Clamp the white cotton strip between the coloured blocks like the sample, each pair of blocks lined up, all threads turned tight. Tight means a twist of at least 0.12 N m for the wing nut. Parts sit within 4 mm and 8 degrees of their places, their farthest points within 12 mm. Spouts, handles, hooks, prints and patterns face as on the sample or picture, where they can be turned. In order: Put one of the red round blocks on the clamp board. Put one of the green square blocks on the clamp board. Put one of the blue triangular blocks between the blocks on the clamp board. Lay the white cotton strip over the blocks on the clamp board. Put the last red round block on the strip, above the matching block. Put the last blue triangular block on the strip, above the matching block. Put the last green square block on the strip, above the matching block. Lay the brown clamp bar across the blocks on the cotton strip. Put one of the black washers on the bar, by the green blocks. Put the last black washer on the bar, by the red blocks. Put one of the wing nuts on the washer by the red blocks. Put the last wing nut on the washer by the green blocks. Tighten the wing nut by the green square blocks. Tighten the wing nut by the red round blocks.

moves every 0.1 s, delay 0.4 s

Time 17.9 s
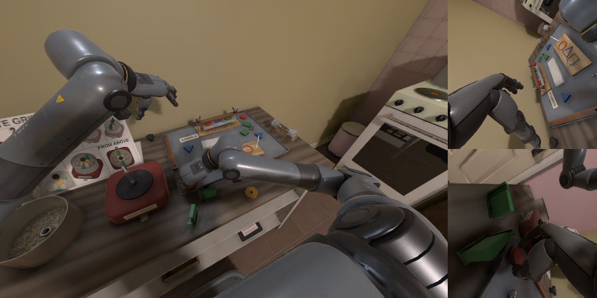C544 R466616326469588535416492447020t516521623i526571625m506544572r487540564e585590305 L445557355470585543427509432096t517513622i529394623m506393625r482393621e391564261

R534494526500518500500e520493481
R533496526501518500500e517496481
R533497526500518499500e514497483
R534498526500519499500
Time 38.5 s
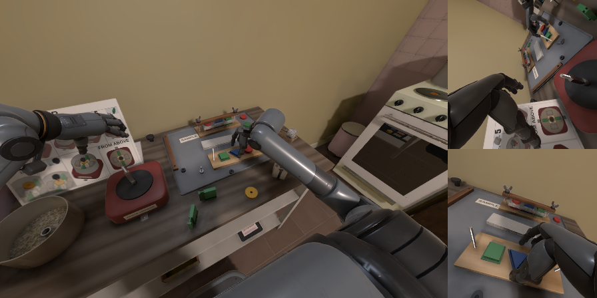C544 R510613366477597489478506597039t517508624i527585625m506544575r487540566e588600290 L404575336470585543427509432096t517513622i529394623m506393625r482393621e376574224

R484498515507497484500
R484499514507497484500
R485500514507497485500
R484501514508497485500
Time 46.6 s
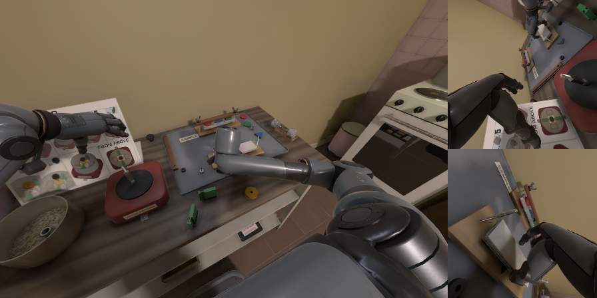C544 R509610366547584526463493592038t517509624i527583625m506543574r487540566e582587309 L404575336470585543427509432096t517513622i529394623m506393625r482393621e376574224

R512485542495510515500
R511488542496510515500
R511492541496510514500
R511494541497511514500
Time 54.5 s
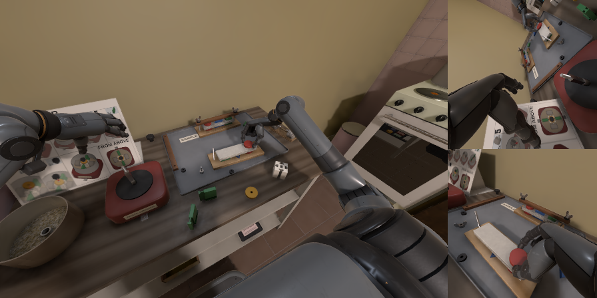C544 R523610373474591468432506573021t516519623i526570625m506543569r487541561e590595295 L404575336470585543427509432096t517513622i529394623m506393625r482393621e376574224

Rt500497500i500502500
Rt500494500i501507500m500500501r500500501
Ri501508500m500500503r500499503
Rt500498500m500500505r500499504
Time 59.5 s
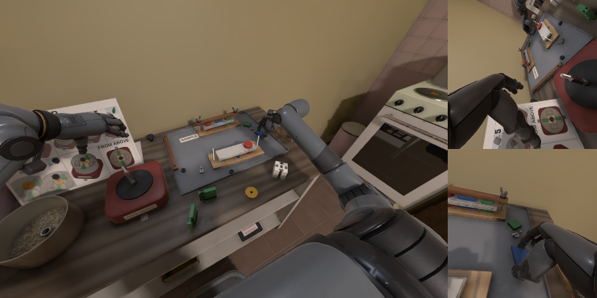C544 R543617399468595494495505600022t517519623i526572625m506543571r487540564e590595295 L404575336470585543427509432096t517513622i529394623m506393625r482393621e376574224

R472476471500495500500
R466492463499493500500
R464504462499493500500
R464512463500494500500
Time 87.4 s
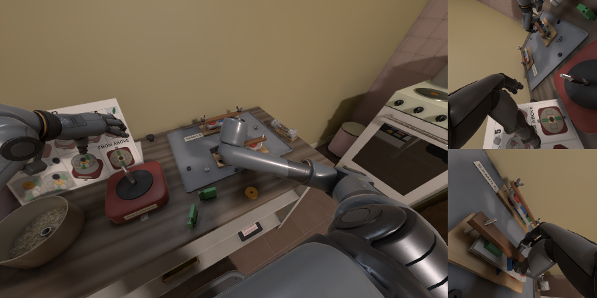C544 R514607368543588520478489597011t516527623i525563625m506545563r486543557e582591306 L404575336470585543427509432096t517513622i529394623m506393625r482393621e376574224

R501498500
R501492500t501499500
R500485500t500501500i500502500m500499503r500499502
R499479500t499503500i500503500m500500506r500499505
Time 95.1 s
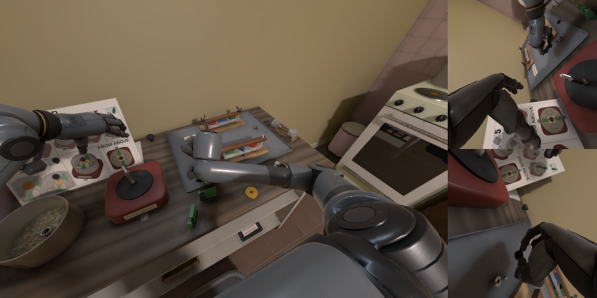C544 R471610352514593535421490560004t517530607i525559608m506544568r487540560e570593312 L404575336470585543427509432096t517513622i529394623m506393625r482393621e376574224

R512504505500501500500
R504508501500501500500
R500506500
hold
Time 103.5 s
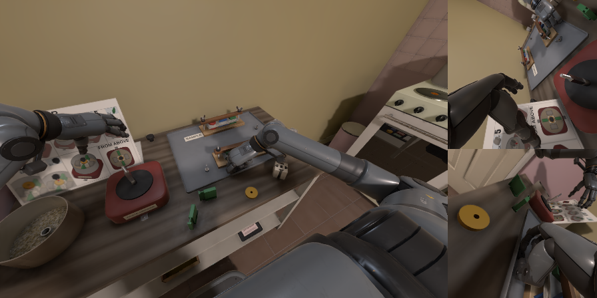C544 R508623346485597519407493464005t517529607i525559608m506543572r487540564e603581290 L404575336470585543427509432096t517513622i529394623m506393625r482393621e376574224

R528473530500511500500t500502499r500501499e505485501
R530477533500512500500
R531479535500512500500
R532482535500512499500
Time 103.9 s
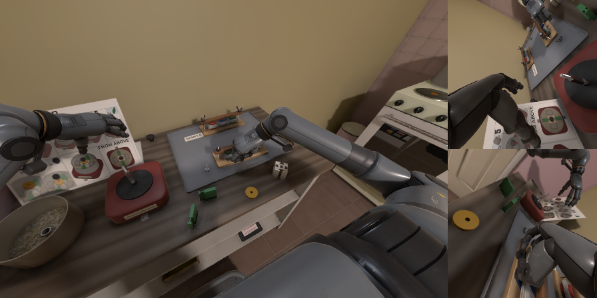C544 R514611352486597520405493471005t517529608i525559609m506544569r487540561e605576291 L404575336470585543427509432096t517513622i529394623m506393625r482393621e376574224

R530487534500512499500
R527494530500511500500
R520501521500508500500
R510508510
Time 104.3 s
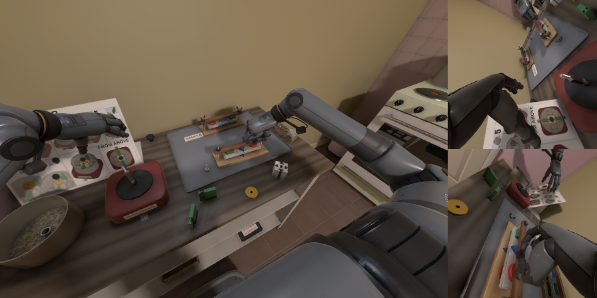C544 R527601367490597522401492488005t517529608i525559609m506543568r487541560e606571291 L404575336470585543427509432096t517513622i529394623m506393625r482393621e376574224

R503509503
R500505500
hold
hold
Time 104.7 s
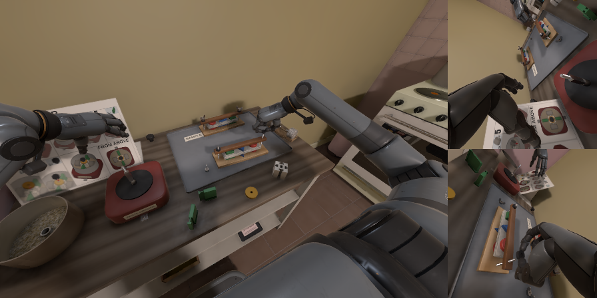C544 R538600379493597523400492502005t517529607i525559609m506543568r487541560e606570293 L404575336470585543427509432096t517513622i529394623m506393625r482393621e376574224

hold
R499501500501501497500
R499502500502501495500
R499503500502500496500
R500504500
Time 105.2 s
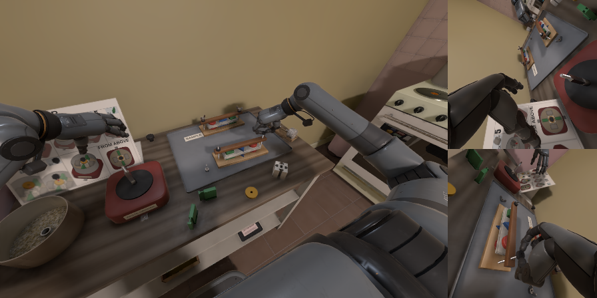C544 R538602379494597523400493502005t517529607i525559609m506543568r487541560e605571293 L404575336470585543427509432096t517513622i529394623m506393625r482393621e376574224

R500503500
R500502500
R500501500
hold
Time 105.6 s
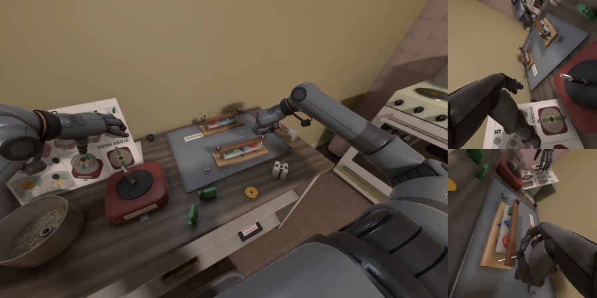C544 R538602379499597525400498503005t517529607i525559609m506543568r487541560e606569293 L404575336470585543427509432096t517513622i529394623m506393625r482393621e376574224

hold
R500503499499500501500
R500505499499500502500
R500507500
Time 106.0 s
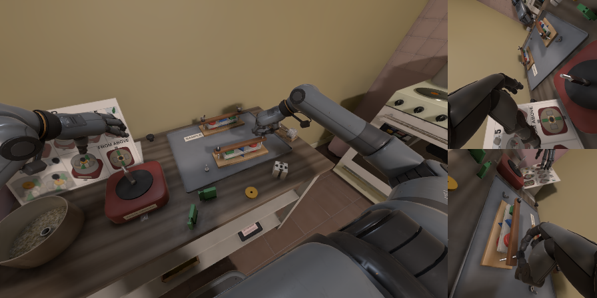C544 R538604379499597525400498503005t517529607i525559609m506543568r487541560e606570293 L404575336470585543427509432096t517513622i529394623m506393625r482393621e376574224

R500507500
R500505500
R500503500
hold
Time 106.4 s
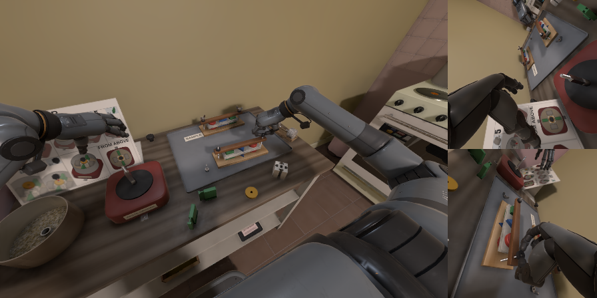C544 R538605379497597524400497503005t517529607i525559609m506543568r487541560e606571293 L404575336470585543427509432096t517513622i529394623m506393625r482393621e376574224

hold
hold
Rt501501500i500499500
Rt500499500i500499500
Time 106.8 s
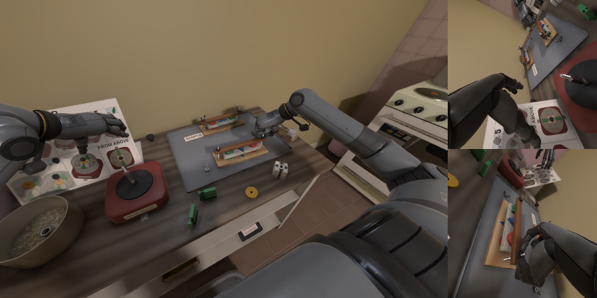C544 R538607379497597524400496503005t517529607i525559609m506543568r487541560e605572293 L404575336470585543427509432096t517513622i529394623m506393625r482393621e376574224

Ri500501500
Rt500498500i500502500
Rt500498500i500503500
Rt500497500i500503500
Rt500498500i500505500m500500503r500499502
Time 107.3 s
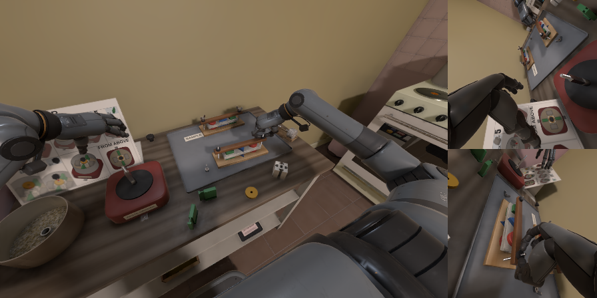C544 R538607379497597524400496503006t517529608i525559609m506543568r487541560e605572292 L404575336470585543427509432096t517513622i529394623m506393625r482393621e376574224

Rt501500500m500500505r500499504
Rt500501500m500500505r500499505
hold
Rm500500502r500500502
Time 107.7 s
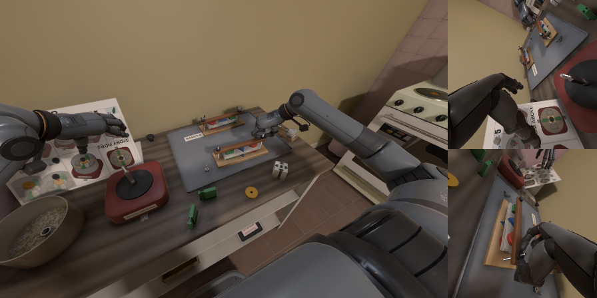C544 R538607379497597524400496503010t517526608i525562609m506543568r487541560e605572292 L404575336470585543427509432096t517513622i529394623m506393625r482393621e376574224

Rr500500501
hold
R500497501t500499500i500501500
R500490503501501500500
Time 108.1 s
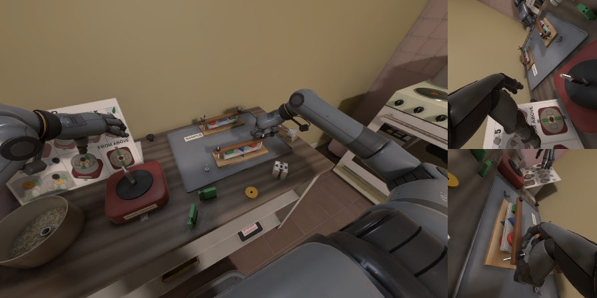C544 R538607379497597524400496503012t517526608i526566609m506543574r487540566e605572292 L404575336470585543427509432096t517513622i529394623m506393625r482393621e376574224

R501489512503503501500e499495504
R502494527506505502500
R503501539508507502500
R502507546510508503500
R502512548511508502500
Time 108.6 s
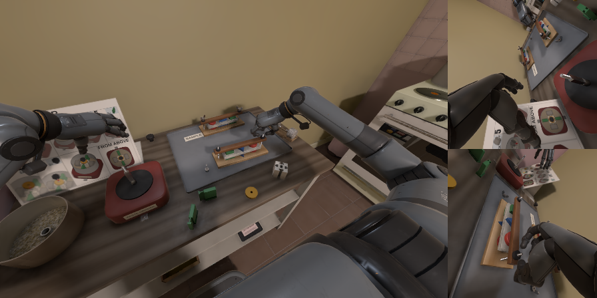C544 R538605380497597526400496504013t517526608i526567609m506543574r487540566e605571293 L404575336470585543427509432096t517513622i529394623m506393625r482393621e376574224

R503515548511509502500
R502517543511508502500
R502520536509507501500
R502519525506505500500
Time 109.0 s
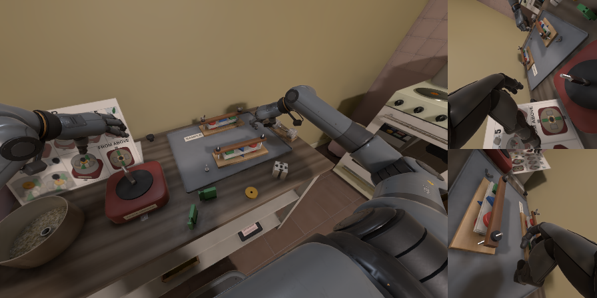C544 R539606398497593538401491514013t517526608i526567609m506543574r487540566e601573298 L404575336470585543427509432096t517513622i529394623m506393625r482393621e376574224

R501517512504502500500
R500512503502501500500
L500499499
hold
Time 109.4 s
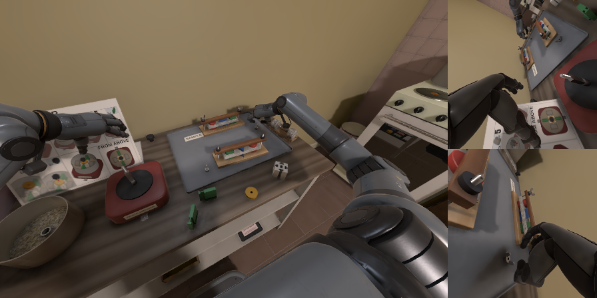C544 R540613416500587549404487523013t517526608i526567609m506543574r487540566e593579305 L404575336470585543427509432096t517513622i529394623m506393625r482393621e376574224

hold
hold
R500506500
R501512500
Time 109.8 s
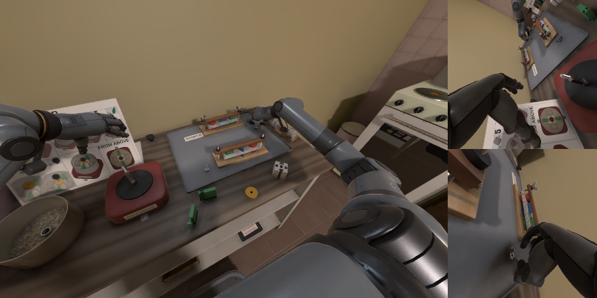C544 R540617418500586551404486524013t517526608i526567609m506543574r487540566e590582306 L404575336470585543427509432096t517513622i529394623m506393625r482393621e376574224

R501514500
R500513500
R499509500
R500504500
R500501500
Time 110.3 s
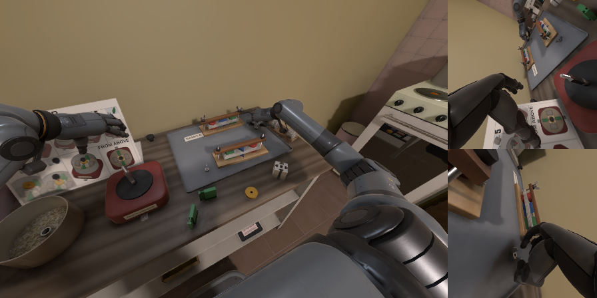C544 R540620418500586551404486524013t517526608i526567609m506543574r487540566e590583305 L404575336470585543427509432096t517513622i529394623m506393625r482393621e376574224

hold
hold
Rt501505500i500494499
hold
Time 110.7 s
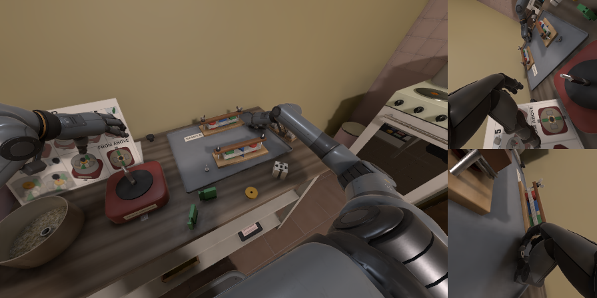C544 R540624418500586552404486524013t517526607i526567609m506543574r487540566e589584305 L404575336470585543427509432096t517513622i529394623m506393625r482393621e376574224

hold
Rt500502500i499495500
hold
Rt500502500i500496500
Rt500499500i500500499
Rt501502498i500498498m500500498r500501498
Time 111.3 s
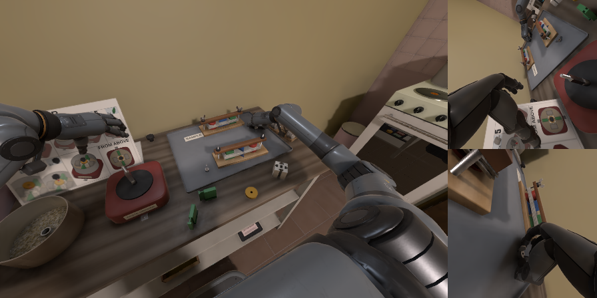C544 R540624418500586552404486524006t517530607i525561608m506543574r487540566e589584305 L404575336470585543427509432096t517513622i529394623m506393625r482393621e376574224

Rt501503498i500497498m500500497r500500497
Ri500497500m500500497
R499495499t500501500i500498500m500500497r500500497
R499488497500501500500m500500497
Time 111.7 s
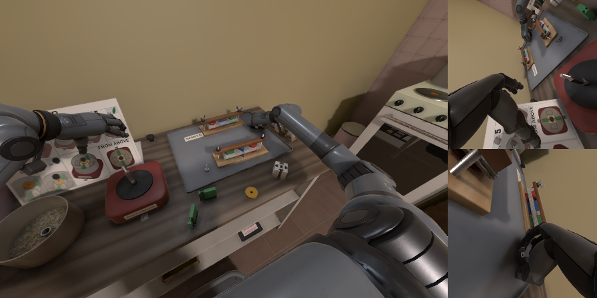C544 R540624418500586552404486524004t517530608i525558609m506543574r487540566e589584305 L404575336470585543427509432096t517513622i529394623m506393625r482393621e376574224

R500479489500503500500r500501498
R500473477500505500500t501502499i500497499
R499470465500507500500
R498469458500509500500
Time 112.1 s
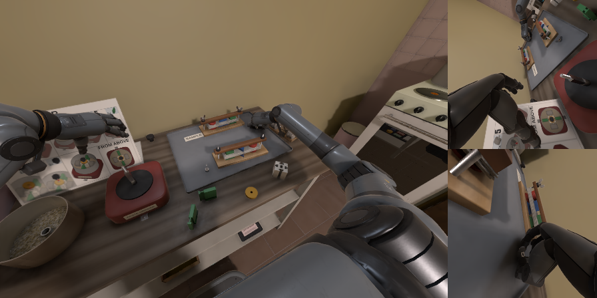C544 R539623418500586551404486524003t517531607i525558609m506543571r487540563e589584305 L404575336470585543427509432096t517513622i529394623m506393625r482393621e376574224

R497470455500510500500t501504499m500501499
R497473453500510500500i500497499r500500499
R498478454500510500500i500496498m500501498r500501498
R498483458500509500500t500504499m500500497r500501498
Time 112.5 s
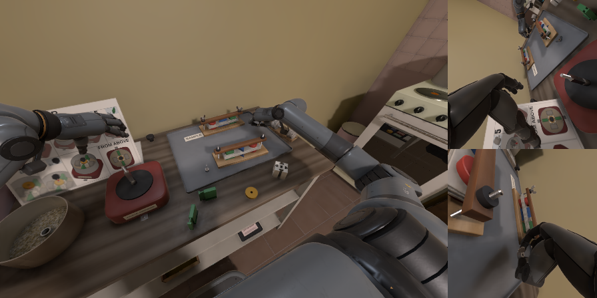C544 R540613408504586551406486531004t517530607i525557609m506543569r487541561e598580298 L404575336470585543427509432096t517513622i529394623m506393625r482393621e376574224

R499493469500507500500t500505499m500500497r500501498
R500505484499504500500r500501498
R500510495i500496498m500501498r500501498
R500506499t502503499
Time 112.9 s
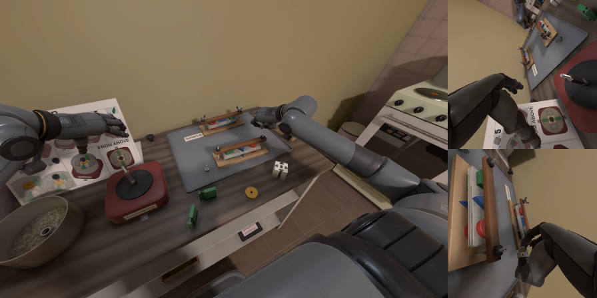C544 R539601388512585551412486545004t517531607i525557609m506544568r487541560e608578284 L404575336470585543427509432096t517513622i529394623m506393625r482393621e376574224

Rt502502499i500498499m500500501r500499500
Rt501502499m500499503r500499502
Rr500499503
R500501501500500502500m500499503
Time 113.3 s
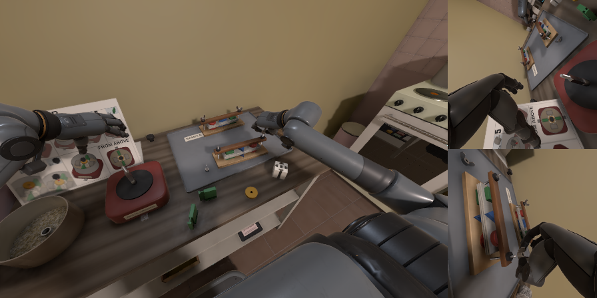C544 R539601379515586549415486551003t516531607i525557609m506545565r486543558e609580278 L404575336470585543427509432096t517513622i529394623m506393625r482393621e376574224

R501502501500500504500
R501503500500500504500
R501503499
R500503499500500501500
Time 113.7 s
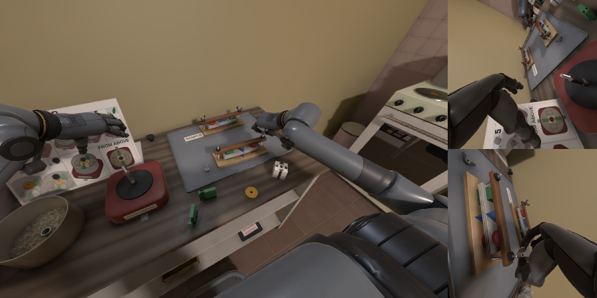C544 R539601379515586549415486550004t517531607i525558609m506544566r487542559e609580278 L404575336470585543427509432096t517513622i529394623m506393625r482393621e376574224

R500503500
hold
hold
hold
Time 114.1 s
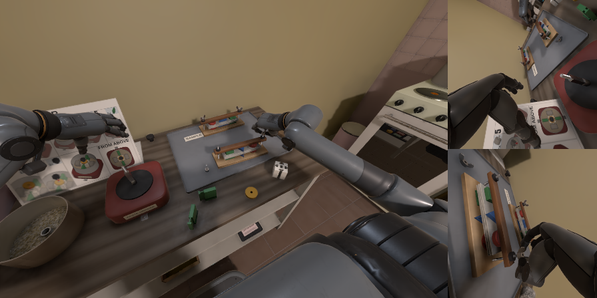C544 R539602379511586549416482550003t517531607i525558609m506544568r487542560e609582276 L404575336470585543427509432096t517513622i529394623m506393625r482393621e376574224

R500501500501500500500
R500503500501500501500
R500503499
R500502500
hold
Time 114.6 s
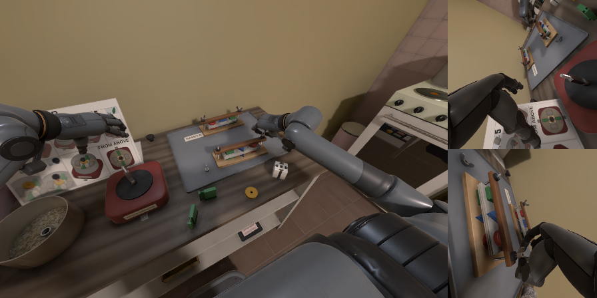C544 R539603379511586549416482550003t517531607i525558609m506544568r487542560e609582276 L404575336470585543427509432096t517513622i529394623m506393625r482393621e376574224

hold
Rt501502500r500499501
Rt500501500i500499500r500500501
Rt500499500i500501500r500501500
